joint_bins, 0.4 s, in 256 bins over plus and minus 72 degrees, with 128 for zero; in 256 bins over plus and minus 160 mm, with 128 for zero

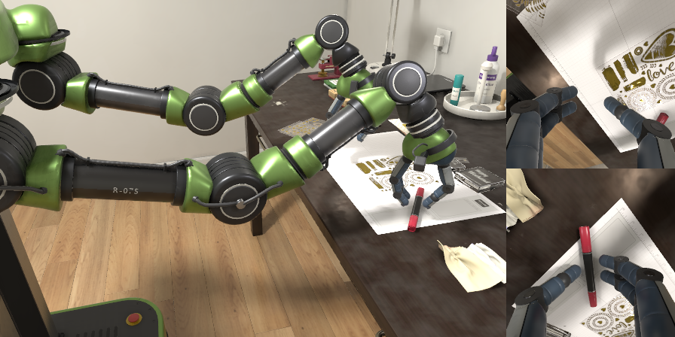R joints -3 67 56 156 92 35, 800 -227 804, -3 4 -100, -77 64 4, 24, tips 0 -21 145, 12 19 147, -12 20 146. L joints -14 70 56 18 -92 164, 765 10 849, -9 -5 -99, 79 -61 -5, 35, tips 0 27 145, 12 -25 146, -12 -25 146. Torso joints 254. Camera 354 -815 1252, 18 86 -48, 97 -22 -4

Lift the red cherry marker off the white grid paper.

128 125 128 128 125 129 48 128 128 128 128 128 128 128 128 128 128 128 128 128 128 128 72 128 128 128 128 128 128 128 128 128 128
